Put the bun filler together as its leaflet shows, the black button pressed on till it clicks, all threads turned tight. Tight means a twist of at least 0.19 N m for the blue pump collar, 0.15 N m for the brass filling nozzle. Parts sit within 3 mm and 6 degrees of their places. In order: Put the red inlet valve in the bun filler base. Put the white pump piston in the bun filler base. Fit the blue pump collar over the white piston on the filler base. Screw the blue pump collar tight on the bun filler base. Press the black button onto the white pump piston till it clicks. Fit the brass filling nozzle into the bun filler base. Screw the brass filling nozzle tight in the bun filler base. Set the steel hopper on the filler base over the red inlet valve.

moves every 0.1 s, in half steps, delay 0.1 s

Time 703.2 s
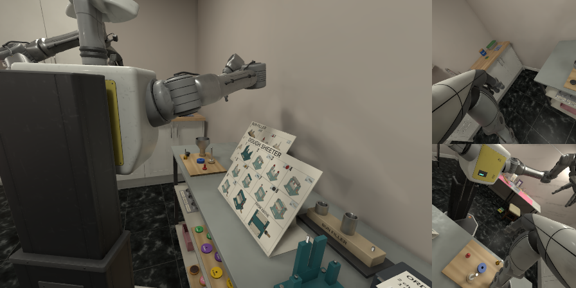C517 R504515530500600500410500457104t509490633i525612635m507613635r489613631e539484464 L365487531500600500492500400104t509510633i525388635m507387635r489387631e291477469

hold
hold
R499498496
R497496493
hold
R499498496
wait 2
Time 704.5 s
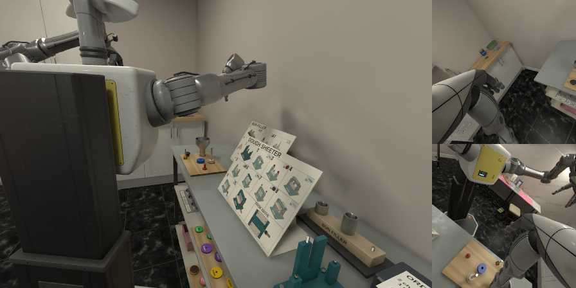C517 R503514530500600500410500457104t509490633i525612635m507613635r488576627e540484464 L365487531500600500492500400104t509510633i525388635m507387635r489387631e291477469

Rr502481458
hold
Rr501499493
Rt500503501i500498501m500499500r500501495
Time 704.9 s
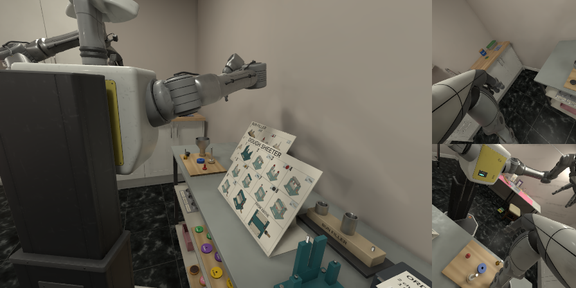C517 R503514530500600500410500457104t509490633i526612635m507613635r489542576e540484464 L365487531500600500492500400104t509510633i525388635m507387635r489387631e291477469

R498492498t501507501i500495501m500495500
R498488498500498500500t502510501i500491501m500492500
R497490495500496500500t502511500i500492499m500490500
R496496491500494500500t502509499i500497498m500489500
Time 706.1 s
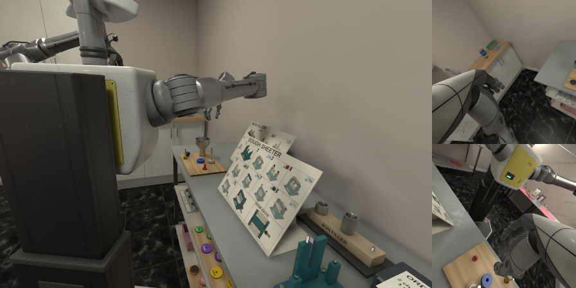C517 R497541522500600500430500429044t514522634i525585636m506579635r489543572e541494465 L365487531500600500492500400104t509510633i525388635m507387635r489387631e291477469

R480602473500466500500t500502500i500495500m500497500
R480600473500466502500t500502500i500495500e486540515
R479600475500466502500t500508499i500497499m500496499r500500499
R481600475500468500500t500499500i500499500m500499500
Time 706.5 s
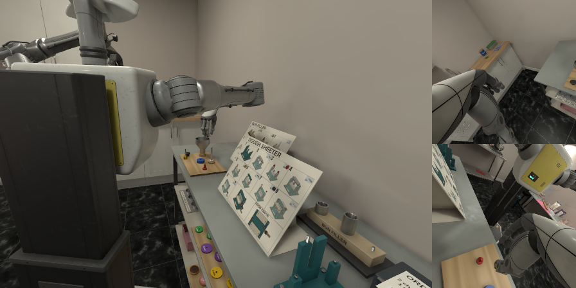C517 R493564517500600500450500413034t514525634i525576636m506575635r489543572e540503467 L365487531500600500492500400104t509510633i525388635m507387635r489387631e291477469

R479600475502474500500t500499500i500499500
R481596475502482500500t500498500
R486584478t500501500
R489566485500498500500
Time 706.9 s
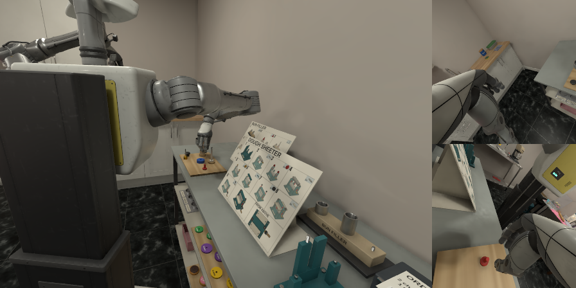C517 R489586512500600500466500406032t515526634i525575635m506574635r489543571e537513469 L365487531500600500492500400104t509510633i525388635m507387635r489387631e291477469

R494546490
R499528496
R500510498
hold
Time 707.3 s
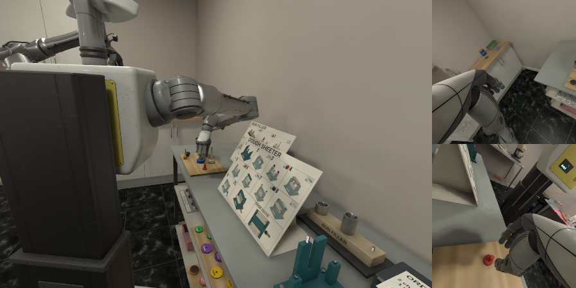C517 R488595511500600500466500406031t515527634i525575635m506574635r489543571e536519469 L365487531500600500492500400104t509510633i525388635m507387635r489387631e291477469

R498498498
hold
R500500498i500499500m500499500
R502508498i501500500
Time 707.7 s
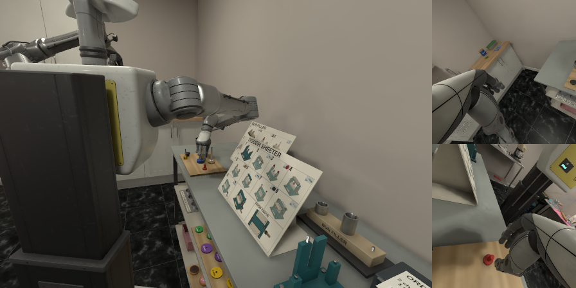C517 R488595511500600500466500406031t515527634i525575635m506574635r489543571e536520469 L365487531500600500492500400104t509510633i525388635m507387635r489387631e291477469

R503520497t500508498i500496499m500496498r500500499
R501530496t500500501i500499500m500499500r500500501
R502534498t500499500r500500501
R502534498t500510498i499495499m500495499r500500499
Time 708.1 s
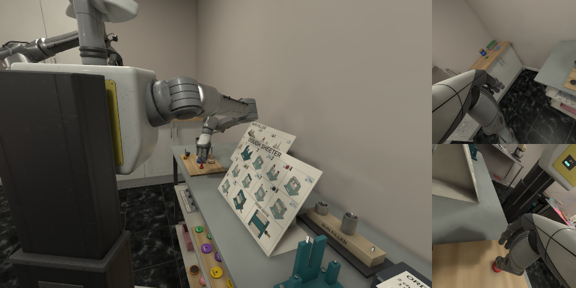C517 R488600511500600500466500406026t515530634i526572635m506572635r489543571e535522469 L365487531500600500492500400104t509510633i525388635m507387635r489387631e291477469

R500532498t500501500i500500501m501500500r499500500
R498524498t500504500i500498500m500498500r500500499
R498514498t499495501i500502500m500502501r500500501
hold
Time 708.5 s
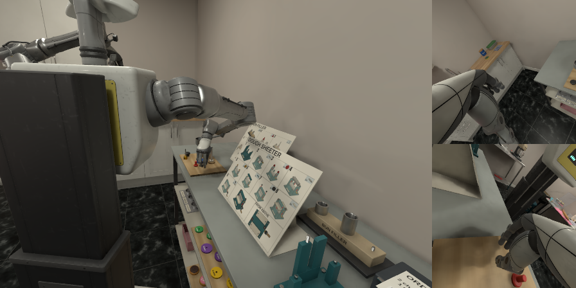C517 R488607511500600500466500406022t516533634i525571635m507571635r489543571e533526470 L365487531500600500492500400104t509510633i525388635m507387635r489387631e291477469

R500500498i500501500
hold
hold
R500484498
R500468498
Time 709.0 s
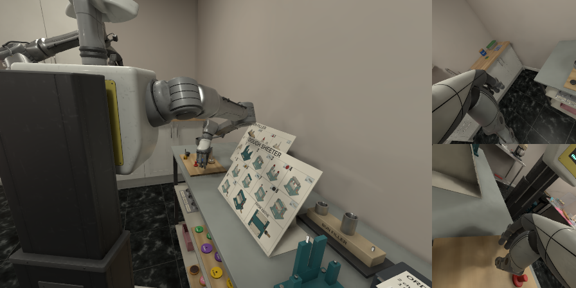C517 R488607511500600500466500406025t515530634i525572635m507571635r489543571e533526470 L365487531500600500492500400104t509510633i525388635m507387635r489387631e291477469

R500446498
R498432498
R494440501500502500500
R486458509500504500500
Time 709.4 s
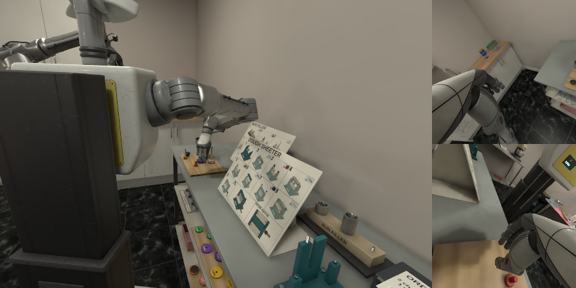C517 R488597511500600500466500406025t515530634i525572635m507571635r489543571e535521469 L365487531500600500492500400104t509510633i525388635m507387635r489387631e291477469

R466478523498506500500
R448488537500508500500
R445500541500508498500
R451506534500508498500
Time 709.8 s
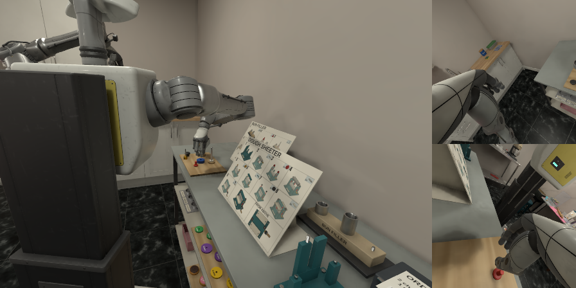C517 R480591518500600500462500408025t515530634i525572635m507571635r489543571e528520475 L365487531500600500492500400104t509510633i525388635m507387635r489387631e291477469

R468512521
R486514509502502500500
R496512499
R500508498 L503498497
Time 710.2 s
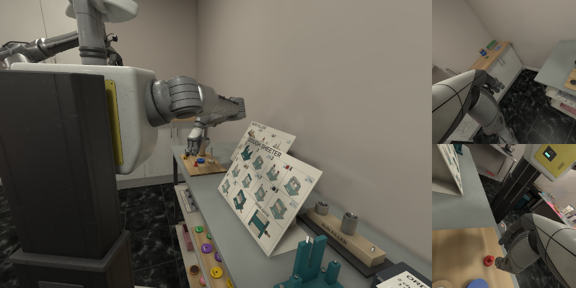C517 R474594522501600500459500409025t515530634i525572635m507571635r489543571e523522478 L364487531500600500492500400104t509510633i525388635m507387635r489387631e291477469

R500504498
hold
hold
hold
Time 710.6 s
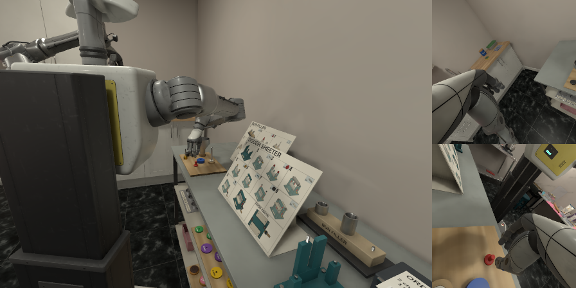C517 R474595522501600500459500409025t515530634i525572635m507571635r489543571e522523478 L365487531500600500492500400104t509510633i525388635m507387635r489387631e291477469

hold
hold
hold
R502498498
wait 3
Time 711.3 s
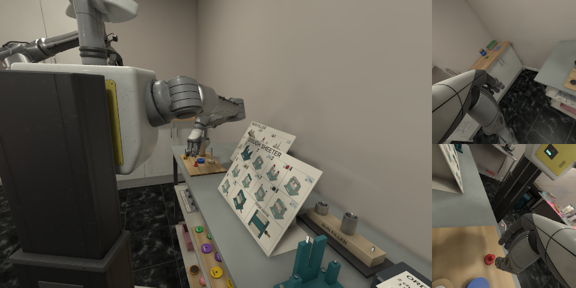C517 R474595522501600500459500409025t515530634i525572635m507571635r489543571e522523478 L364487531500600500492500400104t509510633i525388635m507387635r489387631e291477469

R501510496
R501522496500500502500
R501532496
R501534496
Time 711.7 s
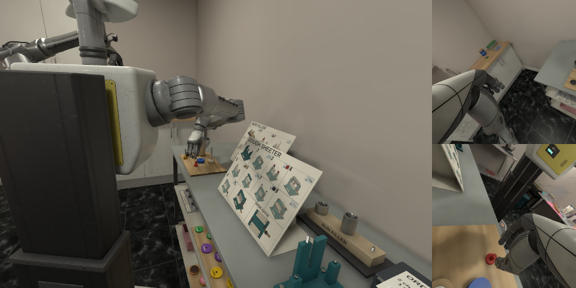C517 R474598522500600500459500409025t515530634i525572635m507571635r489543571e522524478 L364487531500600500492500400104t509510633i525388635m507387635r489387631e291477469

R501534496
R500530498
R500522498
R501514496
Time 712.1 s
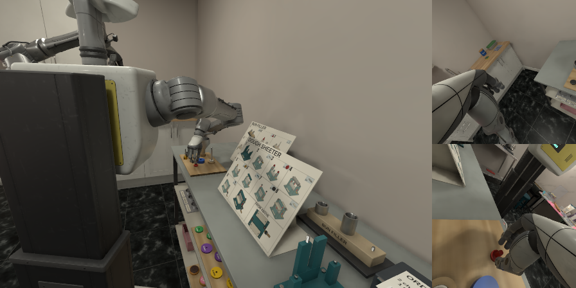C517 R474606522500600500459500409025t515530634i525572635m507571635r489543571e520528478 L365487531500600500492500400104t509510633i525388635m507387635r489387631e291477469

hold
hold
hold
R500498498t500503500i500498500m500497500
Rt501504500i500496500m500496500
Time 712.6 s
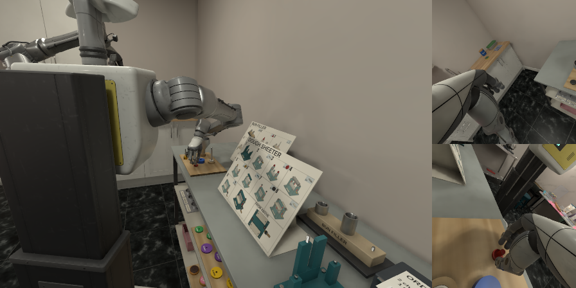C517 R474607522500600500459500409025t515530634i525572635m507571635r489543571e520529478 L365487531500600500492500400104t509510633i525388635m507387635r489387631e291477469

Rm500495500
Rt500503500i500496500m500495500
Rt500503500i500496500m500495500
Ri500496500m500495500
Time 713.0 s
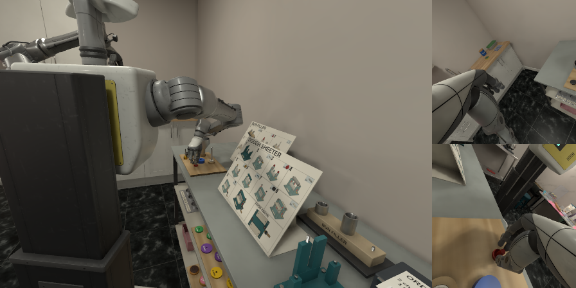C517 R474607522500600500459500409016t516534634i525567635m507565635r489543571e520529478 L364487531500600500492500400104t509510633i525388635m507387635r489387631e291477469

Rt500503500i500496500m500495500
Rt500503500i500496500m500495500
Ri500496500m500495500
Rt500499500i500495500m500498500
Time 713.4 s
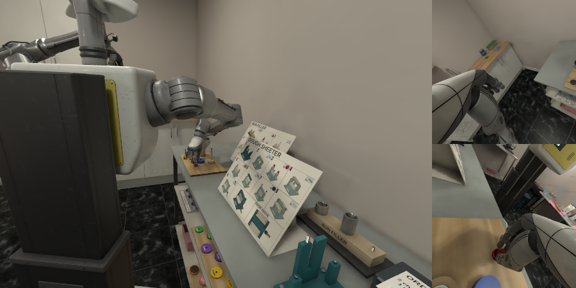C517 R474607522500600500459500409008t516537634i525562635m507560636r489543571e520529478 L364487531500600500492500400104t509510633i525388635m507387635r489387631e291477469

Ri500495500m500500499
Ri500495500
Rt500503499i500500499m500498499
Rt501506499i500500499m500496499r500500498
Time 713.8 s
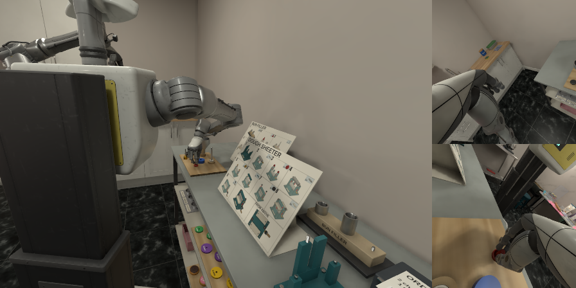C517 R474607522500600500459500409006t516535634i526557636m507559635r489543571e520529478 L364487531500600500492500400104t509510633i525388635m507387635r489387631e291477469

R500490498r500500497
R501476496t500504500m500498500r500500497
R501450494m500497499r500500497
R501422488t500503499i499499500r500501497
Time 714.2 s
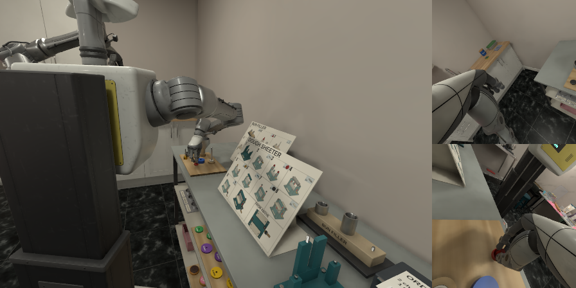C517 R474604522500600500459500409005t516537634i526558635m507558636r489543568e521528478 L364487531500600500492500400104t509510633i525388635m507387635r489387631e291477469

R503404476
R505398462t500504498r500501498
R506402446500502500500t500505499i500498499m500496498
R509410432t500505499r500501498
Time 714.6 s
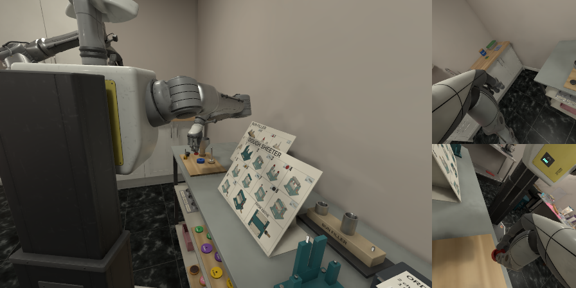C517 R475583516500600501459501409005t516537634i525558635m507558636r489545565e529518475 L364487531500600500492500400104t509510633i525388635m507387635r489387631e291477469

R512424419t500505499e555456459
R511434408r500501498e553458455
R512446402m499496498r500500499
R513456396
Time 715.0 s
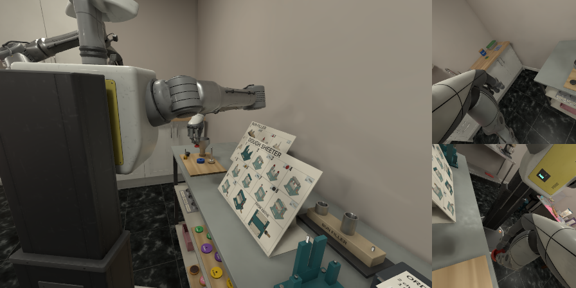C517 R477568498500600502458502409004t516537634i526558635m507558635r489546563e541507465 L365487531500600500492500400104t509510633i525388635m507387635r489387631e291477469

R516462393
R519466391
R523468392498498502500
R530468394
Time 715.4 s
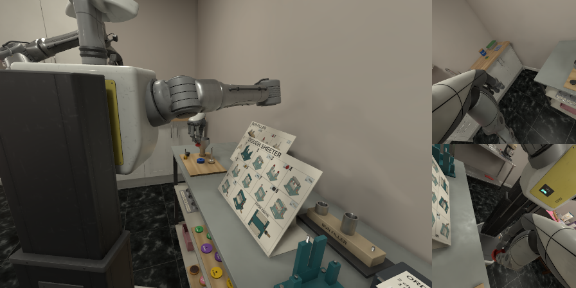C517 R481560476500600502458502409004t516537634i526558635m506558635r489545563e553501452 L365487531500600500492500400104t509510633i525388635m507387635r489387631e291477469

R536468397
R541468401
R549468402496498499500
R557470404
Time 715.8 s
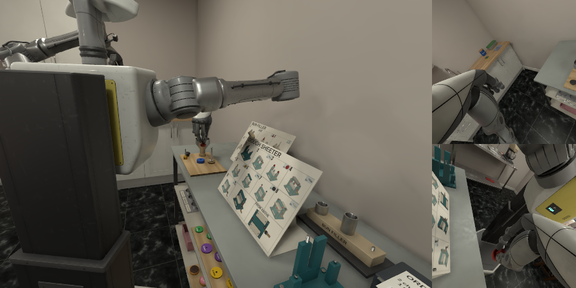C517 R489553455500600502459502409004t516537634i526558635m506558635r489545563e563494433 L365487531500600500492500400104t509510633i525388635m507387635r489387631e291477469

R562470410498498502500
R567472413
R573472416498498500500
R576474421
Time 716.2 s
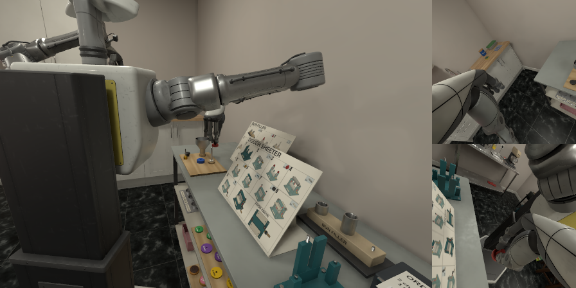C517 R503547436499600502460501408004t516537634i526558635m506558635r489545563e568483406 L365487531500600500492500400104t509510633i525388635m507387635r489387631e291477469

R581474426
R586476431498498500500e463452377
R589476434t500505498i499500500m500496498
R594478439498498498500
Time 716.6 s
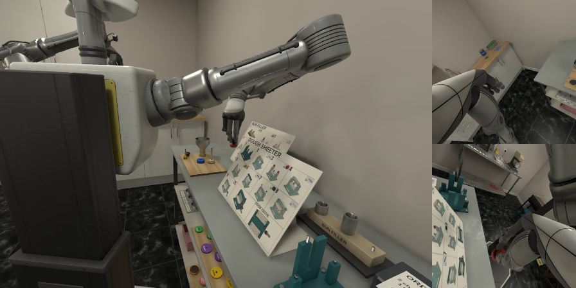C517 R521542421499600502462501408004t516537634i526558635m506558635r489545563e562470376 L365487531500600500492500400104t509510633i525388635m506387635r489387631e291477469

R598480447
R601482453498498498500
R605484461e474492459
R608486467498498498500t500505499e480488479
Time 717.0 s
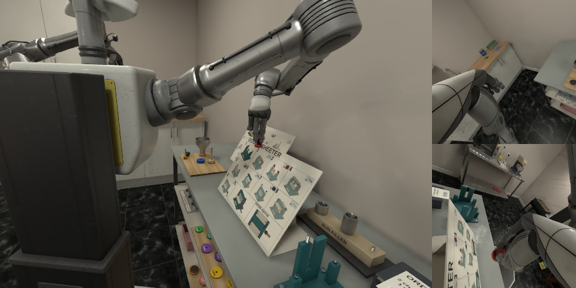C517 R542538410499600501462501407004t516538634i525559635m507558635r489545563e552463357 L365487531500600500492500400104t509510633i525388635m507387635r489387631e291477469

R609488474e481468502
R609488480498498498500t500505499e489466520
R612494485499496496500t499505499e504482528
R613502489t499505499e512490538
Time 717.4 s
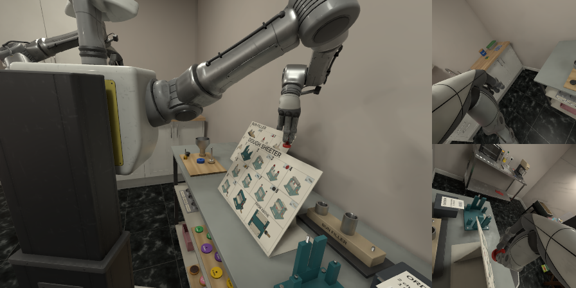C517 R565535406498600501464500407004t516538634i525559635m507558635r489545563e548458355 L365487531500600500492500400104t509510633i525388635m507387635r489387631e291477469

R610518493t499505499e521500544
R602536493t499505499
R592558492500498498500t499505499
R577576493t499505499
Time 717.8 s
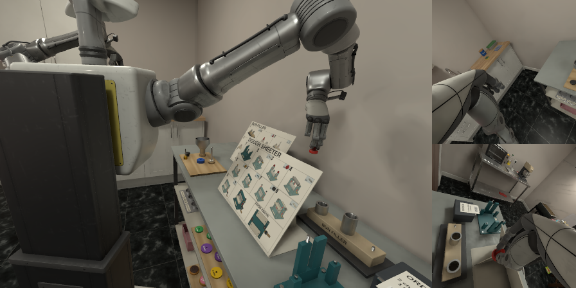C517 R588541404498600501464500407004t516538634i525559635m507558635r489545563e552459363 L365487531500600500492500400104t509510633i525388635m507387635r489387631e291477469

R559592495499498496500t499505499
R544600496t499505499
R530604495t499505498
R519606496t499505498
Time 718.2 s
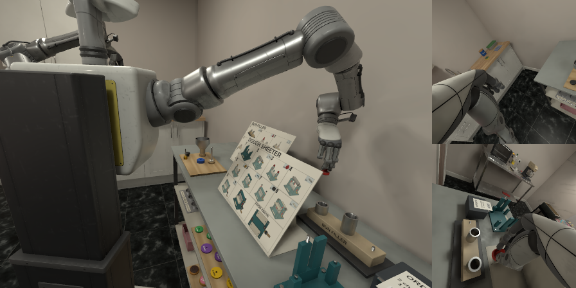C517 R600561404499600500465500406004t516538635i525559635m507558635r489545563e560466373 L365487531500600500492500400104t509510633i525388635m507387635r489387631e291477469

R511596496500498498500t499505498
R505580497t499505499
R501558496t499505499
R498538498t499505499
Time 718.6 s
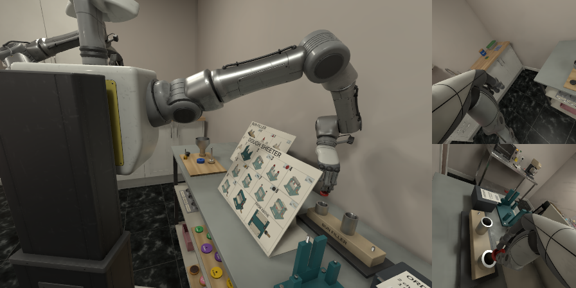C517 R602581404499600500466500406004t516538634i525559635m507558635r489545563e565475382 L365487531500600500492500400104t509510633i525388635m507387635r489387631e291477469

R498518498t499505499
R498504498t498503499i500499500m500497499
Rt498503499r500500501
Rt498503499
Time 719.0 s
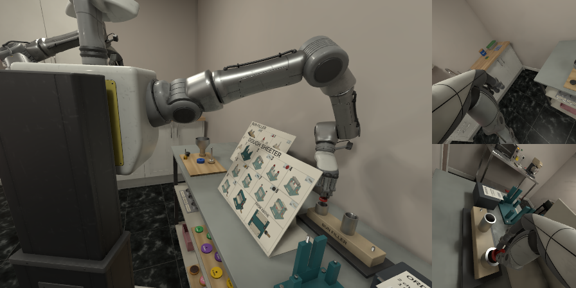C517 R602585404500600500466500406005t516537634i525559635m507558635r489545563e566478384 L365487531500600500492500400104t509510633i525388635m507387635r489387631e291477469

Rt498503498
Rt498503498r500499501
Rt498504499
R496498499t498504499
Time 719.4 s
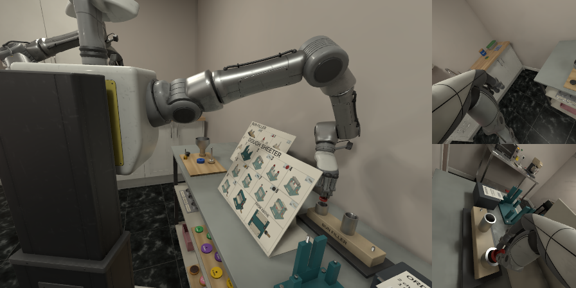C517 R602585404500600500466500406005t516537634i525558635m507557635r489545564e566478384 L365487531500600500492500400104t509510633i525388635m507387635r489387631e291477469

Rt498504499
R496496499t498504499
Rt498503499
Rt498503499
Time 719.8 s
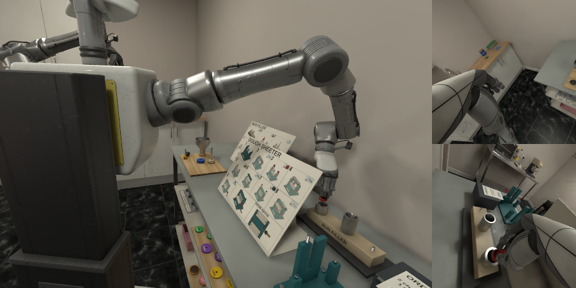C517 R602585404500600500466500406005t516537634i525558635m507557635r489544565e566478384 L365487531500600500492500400104t509510633i525388635m507387635r489387631e291477469

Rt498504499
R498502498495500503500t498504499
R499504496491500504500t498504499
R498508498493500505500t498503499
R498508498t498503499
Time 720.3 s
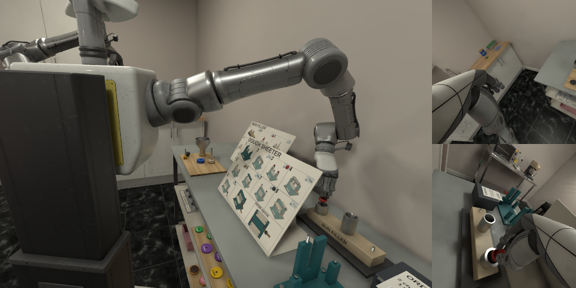C517 R602585403498600497466497406005t516537634i525558635m507557635r489544565e567479385 L365487531500600500492500400104t509510633i525388635m507387635r489387631e291477469

R498508498t498504499
R497510497t498504499
R497510497t498504499
R498508498t498503499
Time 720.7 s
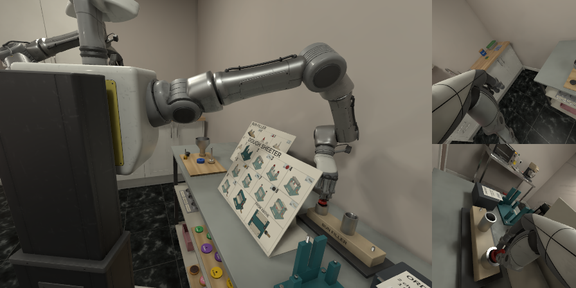C517 R602588403497600496466495406005t516537634i525558635m507557635r489544565e568481387 L365487531500600500492500400104t509510633i525388635m507387635r489387631e291477469

R498508498t498503499
R498510498t498503499
R498510498t498504499
R498508500t498504499
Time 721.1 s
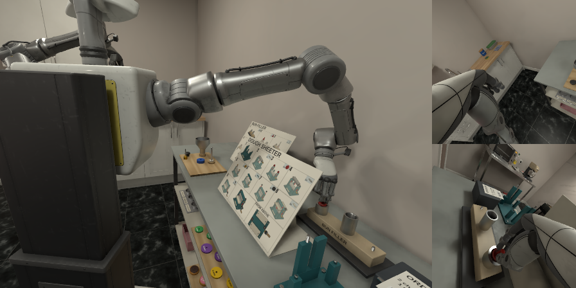C517 R602590403497600496466495406005t516537634i525558635m507557635r489544565e568482388 L365487531500600500492500400104t509510633i525388635m507387635r489387631e291477469

R498508500t498504499
Rt498503499
Rt498503499
Rt498503499
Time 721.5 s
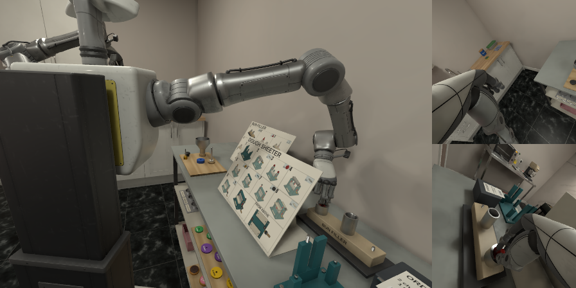C517 R602592403497600496466495406005t516537634i525558635m507557635r489544565e568484389 L365487531500600500492500400104t509510633i525388635m507387635r489387631e291477469

R497498497t498503499
Rt499503500m500498499
R498496498t500501500m500499500
Rt500499500i500501500m500501500
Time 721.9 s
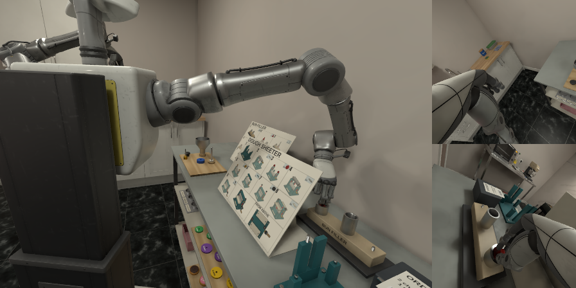C517 R602592403497600496466495406005t516537634i525558635m507557635r489544565e568484388 L365487531500600500492500400104t509510633i525388635m507387635r489387631e291477469

R498494500
R498492500t500499500i500502500m500501500
R498482498t500499500m500501500
R497468497500500498500t500497500i500503500m500504500
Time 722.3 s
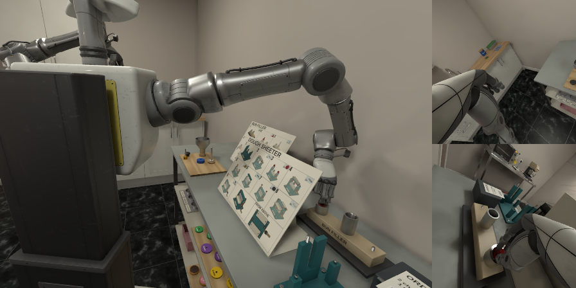C517 R602592403497600496466495406007t516536634i525560635m507559636r489544565e568483388 L365487531500600500492500400104t509510633i525388635m507387635r489387631e291477469

R494440499t499494500i500508500m500509500r500500502
R491412502505500497500t499491500i500512500m500513500r500499504
R487396503505504497500t499491500i500512500m500512500r500499505
R480392506505506497500t499495500r500499504e476458453
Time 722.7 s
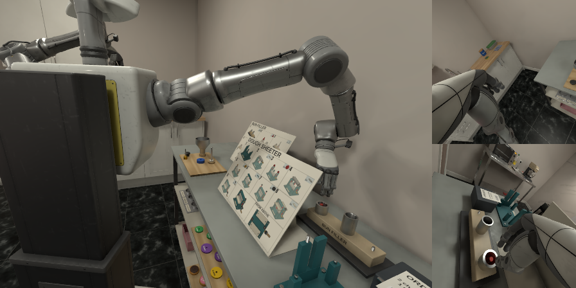C517 R602580404499600497466497406021t515530634i525567635m507567635r489544567e565476383 L365487531500600500492500400104t509510633i525388635m507387635r489387631e291477469

R472394514504510499500t500499500e477468456
R462398522502512500500t500501500r500500502
R448408531500512500500
R436420539500512500500t500501500
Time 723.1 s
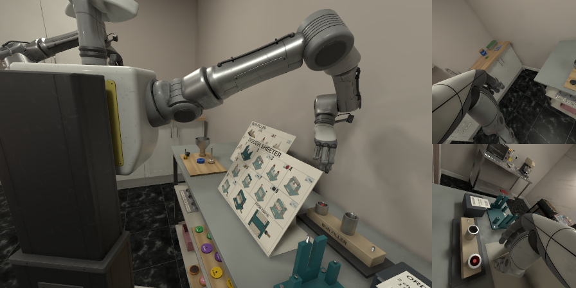C517 R595555408501600500459500409033t514526634i525575635m507574635r489543571e559466372 L365487531500600500492500400104t509510633i525388635m507387635r489387631e291477469

R424438546500512502500
R414454554500514502500
R410468559500514502500
R410478561502512502500
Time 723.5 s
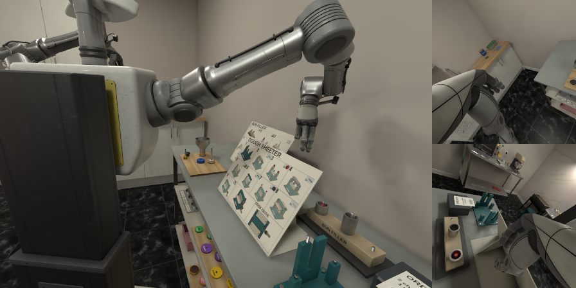C517 R581544417501600500452501412032t515526634i525575635m507574635r489543572e557464370 L365487531500600500492500400104t509510633i525388635m507387635r489387631e291477469

R409486565502512502500
R410490570500514502500
R413492574500514502500
R417494577502512502500
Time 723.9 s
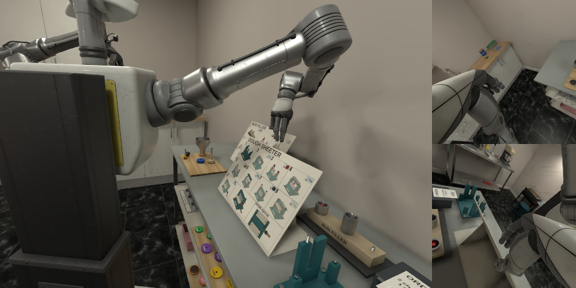C517 R562540431502600500444501417032t515526634i525575635m507574635r489543572e560467375 L365487531500600500492500400104t509510633i525388635m507387635r489387631e291477469

R418498580502512502500
R420502582502514502500
R424504583502514502500
R425506585502512502500
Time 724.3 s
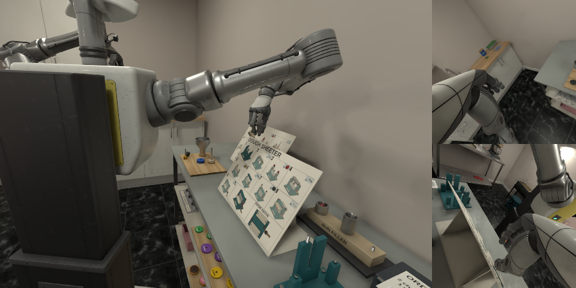C517 R545539448502600500437501423032t515526634i525575635m507574635r489543572e566475389 L365487531500600500492500400104t509510633i525388635m507387635r489387631e291477469

R428508588502512502500e511548595
R430510589502512502500
R432512591502512502500
R432516591502514502500
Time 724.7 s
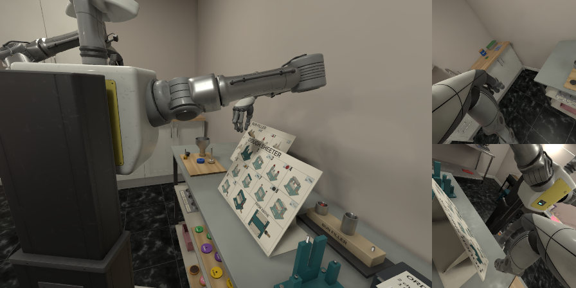C517 R531541467501600500430500428032t515526634i525575635m507574635r489543572e568485408 L365487531500600500492500400104t509510633i525388635m507387635r489387631e291477469

R436516592502514500500
R440518593502512500500
R443522596502512500500
R447526597502514500500
